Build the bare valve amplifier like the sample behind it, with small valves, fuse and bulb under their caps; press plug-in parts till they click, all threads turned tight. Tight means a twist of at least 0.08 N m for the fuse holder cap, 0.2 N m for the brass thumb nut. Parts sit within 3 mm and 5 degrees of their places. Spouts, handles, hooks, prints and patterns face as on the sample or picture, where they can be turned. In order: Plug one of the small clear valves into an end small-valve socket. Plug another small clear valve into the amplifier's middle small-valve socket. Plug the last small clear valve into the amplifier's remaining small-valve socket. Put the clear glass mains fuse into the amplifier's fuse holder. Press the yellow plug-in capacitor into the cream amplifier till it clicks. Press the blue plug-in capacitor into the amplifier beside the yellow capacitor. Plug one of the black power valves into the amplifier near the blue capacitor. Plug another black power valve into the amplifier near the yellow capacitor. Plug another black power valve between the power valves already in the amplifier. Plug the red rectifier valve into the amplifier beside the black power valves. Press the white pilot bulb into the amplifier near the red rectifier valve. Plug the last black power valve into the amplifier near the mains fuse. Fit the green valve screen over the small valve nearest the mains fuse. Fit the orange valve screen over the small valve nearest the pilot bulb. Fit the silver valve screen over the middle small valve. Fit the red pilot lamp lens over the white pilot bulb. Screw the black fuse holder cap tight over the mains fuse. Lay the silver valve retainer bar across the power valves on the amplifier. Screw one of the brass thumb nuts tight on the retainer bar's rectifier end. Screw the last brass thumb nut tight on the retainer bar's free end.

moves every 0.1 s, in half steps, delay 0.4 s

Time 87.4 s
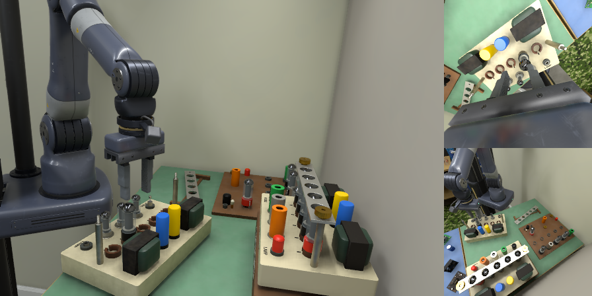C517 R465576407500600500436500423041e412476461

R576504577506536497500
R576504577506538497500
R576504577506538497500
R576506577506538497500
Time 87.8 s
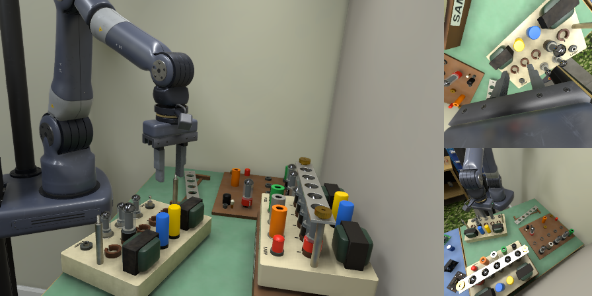C517 R481573423501600502424502435041e416476464

R575504575508538497500
R576504575508538499500
R576504575508538499500
R576504575506538499500
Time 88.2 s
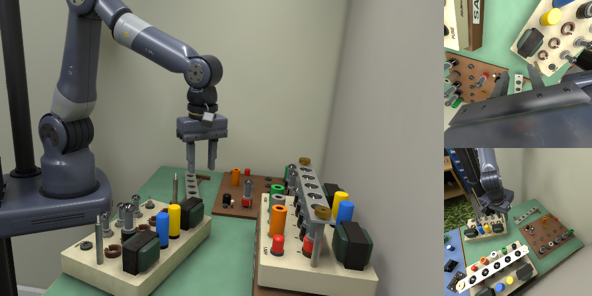C517 R498574440503600505409505458041e424478465

R576504575506538499500
R575504575508538499500
R576502577510538499500
R576502575508538499500
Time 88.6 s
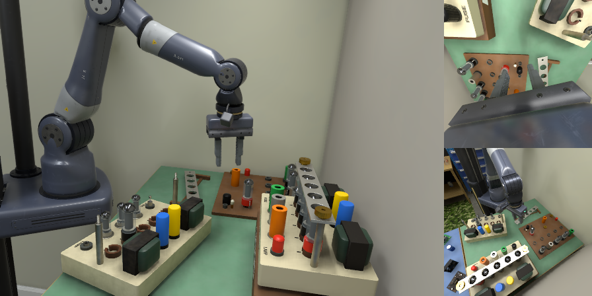C517 R514575457506599509401507486041e434482468

R576504575508538499500
R576504577510538499500
R575502575510536501500
R576504575508532501500
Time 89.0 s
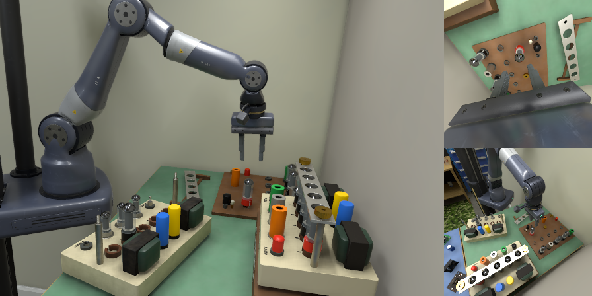C517 R531576474508599512401506515041e446488472

R576508575508530501500
R575514575508524501500
R569522570506516501500
R553530554502510498500
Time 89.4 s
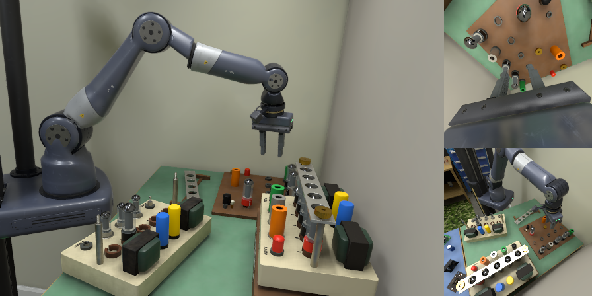C517 R548577491511598515410504542041e459497478

R534534533
R516520514
hold
hold
